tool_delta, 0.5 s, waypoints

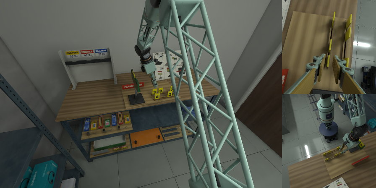R 122 576 855, 33 94 9, 27 0 -96, 24. Base. Camera 710, 0 63 78, 100 0 0

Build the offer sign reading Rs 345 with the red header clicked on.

R485500542500500501500 B500500500
